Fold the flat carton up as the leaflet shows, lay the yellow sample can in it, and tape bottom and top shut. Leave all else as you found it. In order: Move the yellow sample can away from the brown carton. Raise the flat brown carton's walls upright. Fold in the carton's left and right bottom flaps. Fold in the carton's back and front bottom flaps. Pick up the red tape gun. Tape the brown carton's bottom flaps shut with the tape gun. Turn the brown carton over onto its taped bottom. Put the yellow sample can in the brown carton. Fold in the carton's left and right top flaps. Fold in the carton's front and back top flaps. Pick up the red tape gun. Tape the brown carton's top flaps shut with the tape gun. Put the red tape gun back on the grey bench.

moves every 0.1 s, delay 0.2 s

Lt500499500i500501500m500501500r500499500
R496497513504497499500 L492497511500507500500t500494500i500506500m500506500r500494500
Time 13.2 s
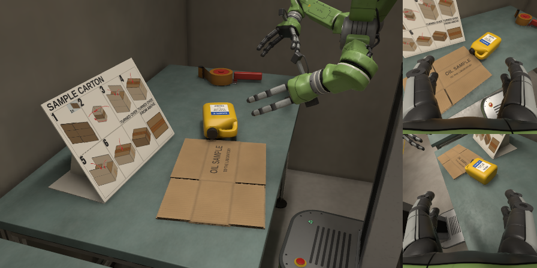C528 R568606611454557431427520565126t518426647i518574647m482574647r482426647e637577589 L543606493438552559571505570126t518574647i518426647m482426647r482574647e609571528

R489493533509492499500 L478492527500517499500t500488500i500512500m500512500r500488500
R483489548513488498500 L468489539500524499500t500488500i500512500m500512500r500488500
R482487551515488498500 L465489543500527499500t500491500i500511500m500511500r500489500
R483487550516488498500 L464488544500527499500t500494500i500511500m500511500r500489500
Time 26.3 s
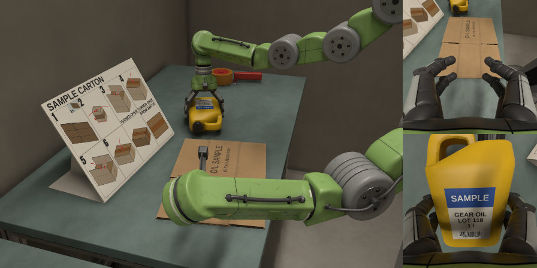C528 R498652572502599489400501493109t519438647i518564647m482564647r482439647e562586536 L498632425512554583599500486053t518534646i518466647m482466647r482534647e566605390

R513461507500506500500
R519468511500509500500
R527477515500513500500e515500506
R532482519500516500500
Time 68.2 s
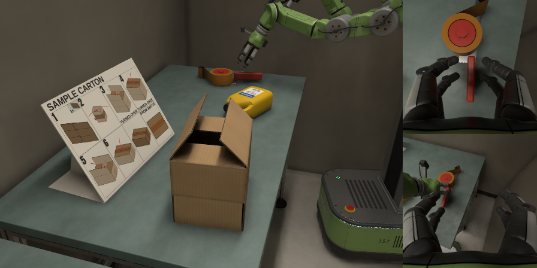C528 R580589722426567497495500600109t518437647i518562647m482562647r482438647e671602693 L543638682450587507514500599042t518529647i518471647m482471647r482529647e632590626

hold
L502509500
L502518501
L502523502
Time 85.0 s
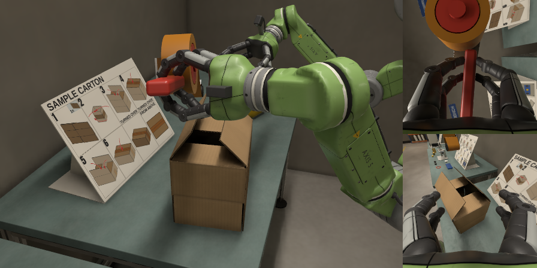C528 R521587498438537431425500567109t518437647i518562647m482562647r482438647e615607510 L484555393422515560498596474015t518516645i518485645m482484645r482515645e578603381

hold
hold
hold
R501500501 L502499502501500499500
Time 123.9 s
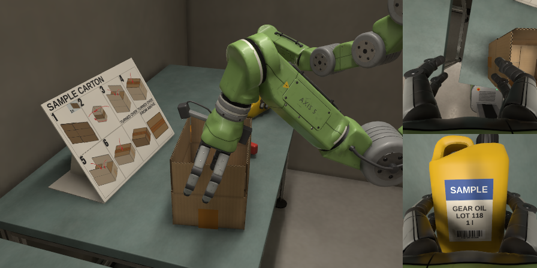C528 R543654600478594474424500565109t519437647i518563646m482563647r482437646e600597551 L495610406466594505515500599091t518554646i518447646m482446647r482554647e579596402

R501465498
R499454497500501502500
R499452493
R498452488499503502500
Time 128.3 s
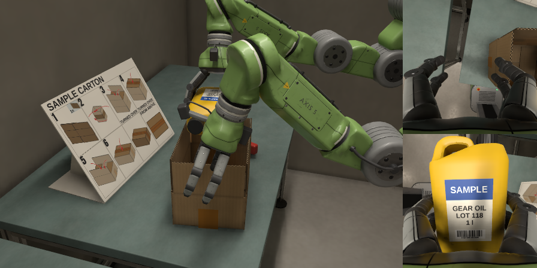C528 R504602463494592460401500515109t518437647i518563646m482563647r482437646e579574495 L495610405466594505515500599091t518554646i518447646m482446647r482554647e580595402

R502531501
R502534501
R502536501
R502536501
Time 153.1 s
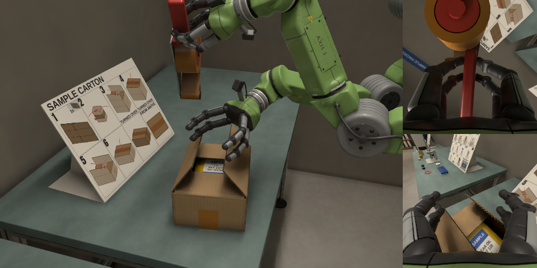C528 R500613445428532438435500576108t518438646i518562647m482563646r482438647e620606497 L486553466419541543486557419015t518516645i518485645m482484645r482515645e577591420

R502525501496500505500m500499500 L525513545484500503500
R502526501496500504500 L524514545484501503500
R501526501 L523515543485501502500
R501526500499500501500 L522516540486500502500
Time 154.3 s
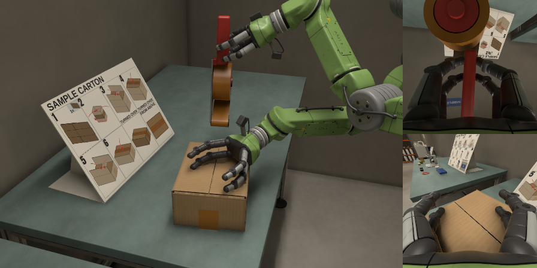C528 R500632444424518437436500577108t518438646i518562647m482561647r482439647e622615497 L511579510414550514483499401015t518516644i518485645m482484645r482515645e593593446

L502536496496500500500
Rm500504499 L502534496497501500500
L501521497
L500507498500500500500r500464479
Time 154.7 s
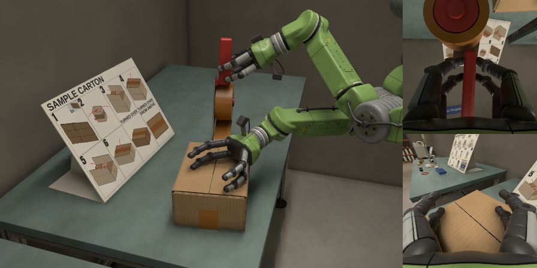C528 R500632444424518438436500577108t518438646i518562647m482561647r482439647e623616497 L513594510414550510483492402015t518516644i518485645m482484645r482515645e596599442

Rm500505499r500497500
hold
L499498499500500500500
hold
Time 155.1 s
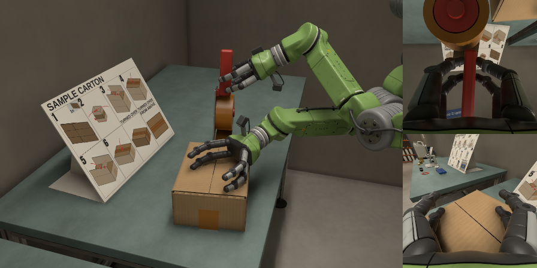C528 R500632444424518437436500577108t518438646i518562647m482561647r482439647e623616497 L513600509414550510483491402015t518516644i518485645m482484645r482515645e597601440

Rm500506499r500496499 L499499496496500501500
L498499492490500502500
L497499490486500502500
L497499488484499502500
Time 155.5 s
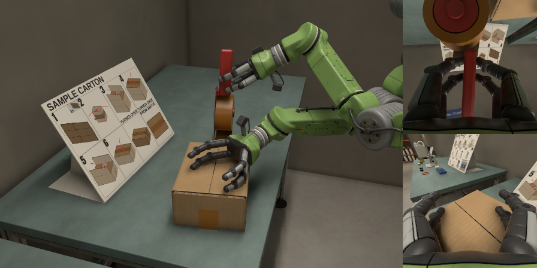C528 R500632444424518437436500577108t518438646i518562647m482561647r482439647e623616497 L513600508413549508483486402015t518516644i518485645m482484645r482515645e597601440

Rm500507499r500495499 L497496489487499502500i500539475m500536477r500460475
Rm500507498 L498489492491500501500i500538476m500533480
L498481494i500538477m500531482
Rm500508498 L498479495
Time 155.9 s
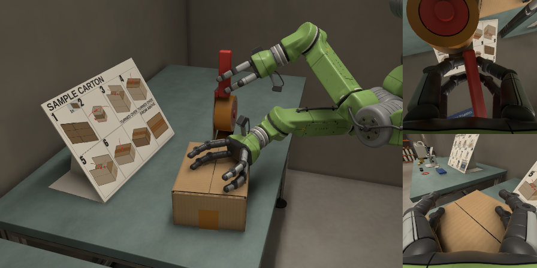C528 R500632444424518437436500577108t518438646i518562647m482561647r482438647e623616497 L512599506412548500484470406016t519516645i518484644m482489643r482520647e597600442

L499480495495500501500
Rm500509498 L499479495
Rr500495498 L498481494498500501500
L498485490504499499500
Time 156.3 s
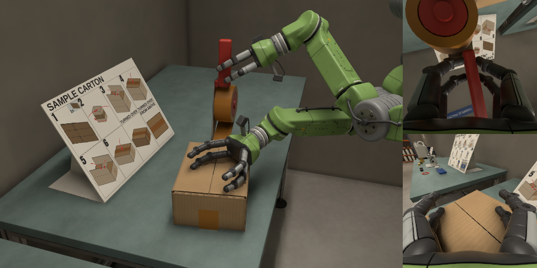C528 R500632444424518437436500577108t518438646i518562647m482561647r482438647e623616497 L512591505412548500483470406016t519516645i518484644m482489643r482520647e596597443

Rm500509498 L498490487510500498500i500537478r500456471
Rm500509498r500494499 L498488488513500498500i500537478m500536478r500460474
Rr500493499 L498491486512500498500
L496495481511500498500
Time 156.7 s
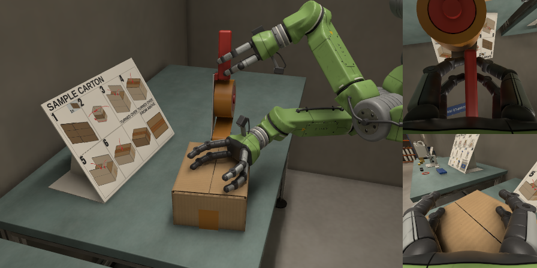C528 R500632444424518437436500577108t518438646i518562647m482562646r482439646e623616497 L511585502413549505483480403015t519516645i518485644m482486645r482517646e596596442

L495499476510500498500
Rm500509498r500493498 L495500474509500499500
L495500474509500499500
Rr500492498 L495501475509499498500
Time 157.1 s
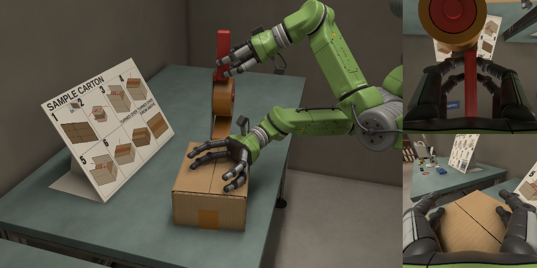C528 R500632444425518437436500577108t518438646i518562647m482562646r482439647e622616497 L510583494414550513483496402015t519516645i518485644m482486645r482517646e596599436

L495500475509499498500
Rm500509498 L495501475509500499500
L495501475508500499500
Rr500491498 L495501477507499499500
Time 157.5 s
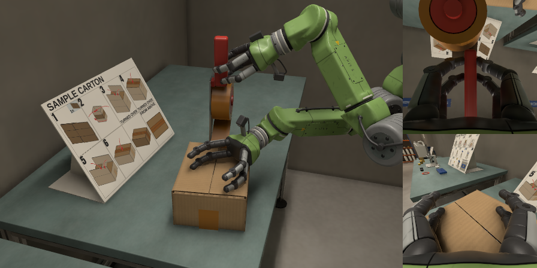C528 R500632444425518437436500577108t518438646i518562647m482562646r482439647e623616497 L508584484415550519483509402015t518516645i518485644m482485645r482517645e597602427

L496502478506499499500
L496503478506500499500
R502509500 L496503478506500499500
R502501499m500510499 L496504478505500499500
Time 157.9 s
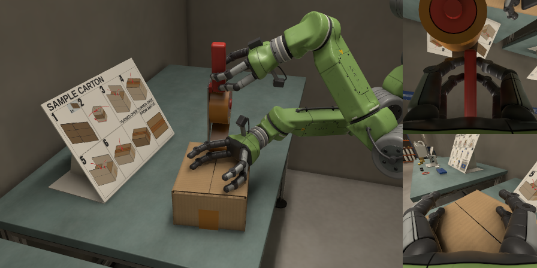C528 R500632444425519437436500577108t518438646i518562647m482562646r482439647e622616497 L507584475416549524484519403015t518516645i518485644m482485645r482516645e599605420

R502493499r500490498 L496504480504500499500
R501486500m500507499 L497504483503500499500
R510484499m500497500r500501500 L498504486502500499500
R527491498m500492501r500506501 L499505487501499499500
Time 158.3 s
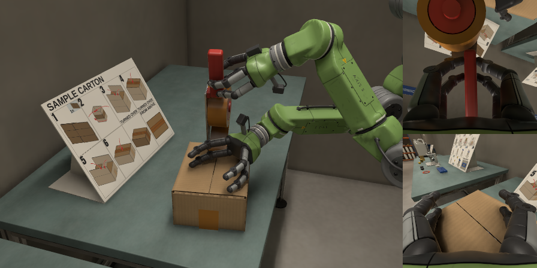C528 R500630444425521437435500576108t518438646i518562647m482571646r482431645e623615497 L505585466417548528484527405015t518516644i518485644m482486645r482517645e601607414

R540497497m500492501r500507502 L499505487501499500500
R544499496r500505501 L499505487501500500500
R544500496r500503501 L499506487501500499500
R543500496 L498506486501500499500
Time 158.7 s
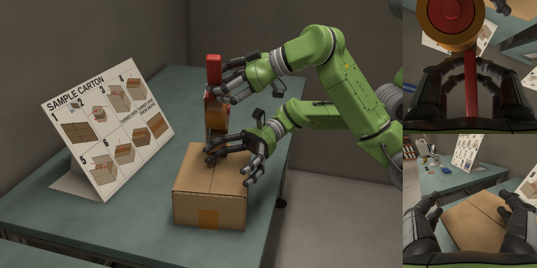C528 R512627443425521437436500576108t518438646i518562647m482564646r482435646e632613499 L504585461417547530484532407015t519516644i518484644m482486645r482517645e603608411

R533504497 L498506486
R516512498 L498506487500500500500
R504518499 L497507486500500500500
R500519500 L496508484501500499500
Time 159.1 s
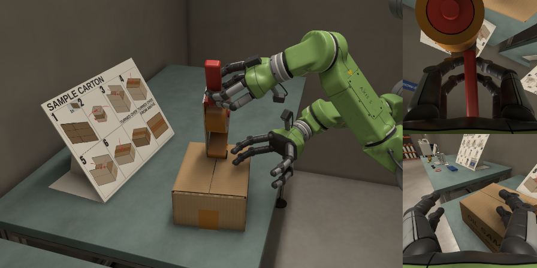C528 R528628441425521437436500577108t518438646i518562647m482563647r482437647e647611504 L503586455417546532484535408015t519515644i518484644m482486645r482517646e605608408

R500516500 L496508482501500499500
L496507478500499499500
L495508475500499499500i500538478m500535479r500459473
L493509473500500499500
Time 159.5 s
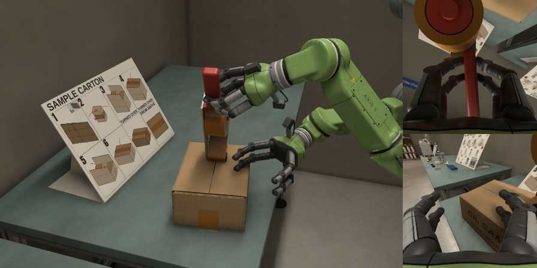C528 R528632441424519437436497577108t518438646i518562647m482562646r482437647e648613504 L502587449418545534484540410015t519515644i518484644m482486644r482517646e607609406

L493510472500500500500
L493509472500500500500
L493509472500500499500
L493510472500500499500
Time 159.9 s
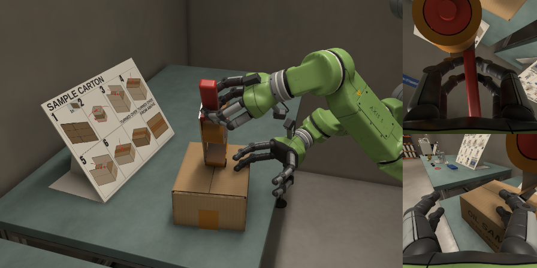C528 R528632441424519437436496576108t518438646i518562647m482562646r482437647e648614504 L501589438418544536485544412015t519515644i518484644m482487644r482518646e610610404

L493510472500500500500m500534480
L493509472500500500500
L493509472499499499500
L493510472499499499500
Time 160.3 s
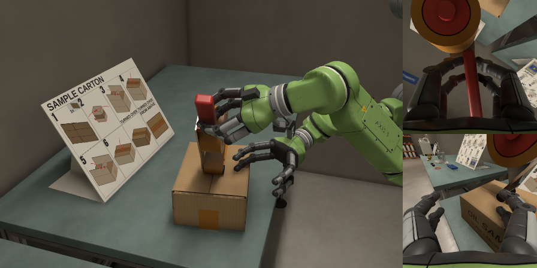C528 R528633441424519437436496576108t518438646i518562647m482563646r482437647e648614504 L499590426418543539485549414015t519515644i518484644m482487644r482518646e611610402

L494509478m500533481
L496507488497500500500
hold
hold
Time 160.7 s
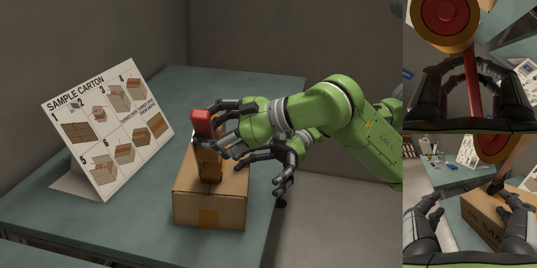C528 R528633441424519437436496576108t518438646i518562647m482563646r482437647e648614504 L497591416419542540486552416016t519515644i518484644m482487644r482519646e609610401

hold
L496510489499500499500
L494514478502500499500
L493516473503500499500i501538479m501532482r501457472
L493516473502500499500
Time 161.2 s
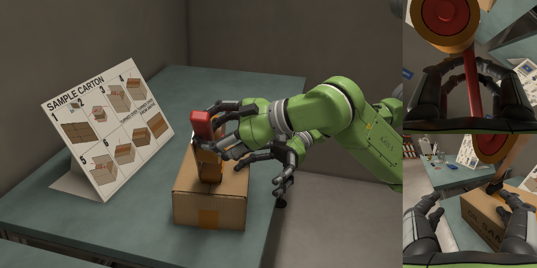C528 R528632441424519437436496576108t518438646i518562647m482563646r482437647e648614504 L497592415419541541486554417016t519515644i518483644m482488644r482519646e609610401

Rm500499501 L493516473502500499500
L493516474502500499500
L494516474502500499500i501538479m501531483r501456471
L494516474502500499500
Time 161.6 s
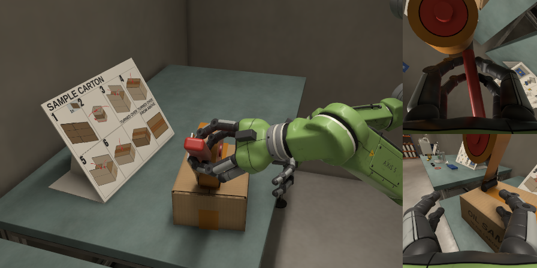C528 R528633441424519437436496576108t518438646i518562647m482563646r482437647e648614504 L495596404419538545487563423016t519515644i518483644m482488644r482519646e607611399

L494518475504500498500
L494518477506500498500
L494519478508500498500
L495518479508500498500
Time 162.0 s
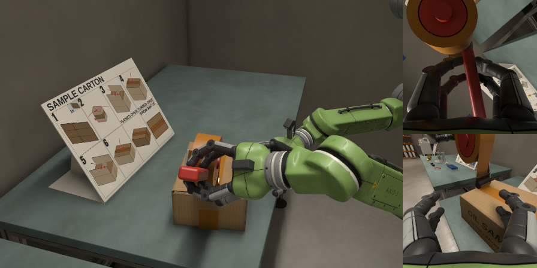C528 R528632441424519437436496576108t518438646i518562647m482562647r482437647e648614504 L493601393420534550488572431016t519514644i518483644m482488644r482519646e604611396

L495513480510500497500i501537480m501532482r501456470
L496502482513500498500i501539477m501541475r501463475
L499509492512500498500t500477488i501541474m501542473r501464476
L501516502509499499500
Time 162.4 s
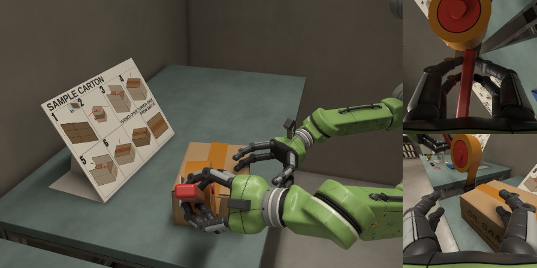C528 R528632441424519438436496577108t518438646i518562647m482562647r482437647e648614504 L491607384421529555491582443015t518514643i518483646m482482647r482513643e601612392

L501512507509499499500
L500504508512500498500
Rm500501500 L499499507514500498500i501541474m501542473r501465477
L499500505513500498500
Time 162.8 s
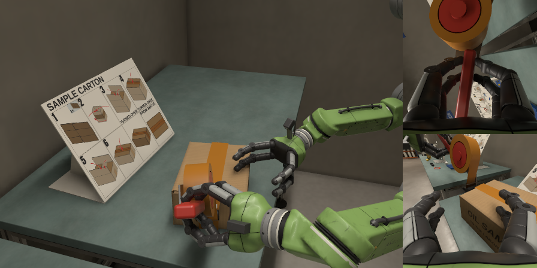C528 R528632441424519438436496577108t518438646i518562647m482562647r482437647e648614504 L492611383422522558493589456015t518514643i518483646m482482647r482513643e601613391

L499506503508501498500
L499511503504501499500i501540474m501541474r501466478
L499514503
L500512505501500500500
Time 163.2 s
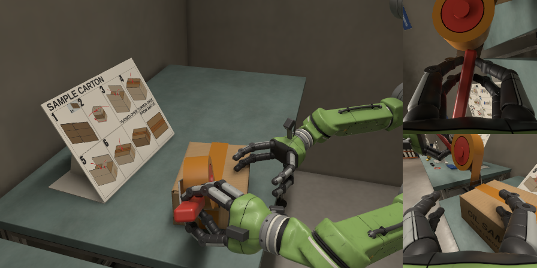C528 R528632441424519438436496577108t518438646i518562647m482563647r482437647e648614504 L492612385422516561495595469015t518515643i518484646m482481647r482512643e601613391

L501496517493499501500i501540473m501543472r501466479
L504480531484499503500
L506470539479500504500
L505471538480500503500r501467480
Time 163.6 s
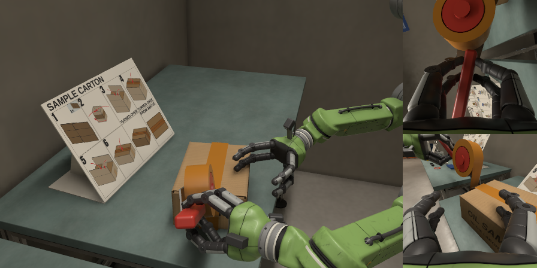C528 R528633441424519438436496577108t518438646i518562647m482563646r482437647e648614504 L492615387422518560494593465015t517515643i518484646m482481647r482512643e603614393

Rm500499500 L503480525489500502500
hold
hold
Lt502475488i500538474r500468481
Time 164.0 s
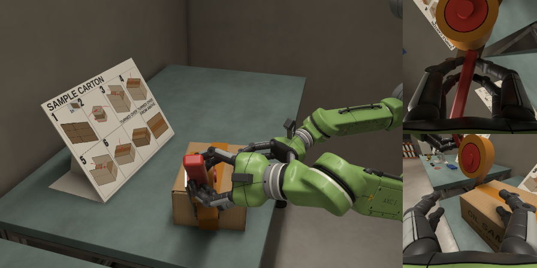C528 R528632441424519438436496577108t518438646i518562647m482562647r482437647e648614504 L494605399421531553490578439015t517516643i518485646m482480647r482512643e608613398

L499499501503500499500
L498498491499500500500
L496496480496500501500
Rm500500501 L495493472496500501500t501476489i500539473m500543471
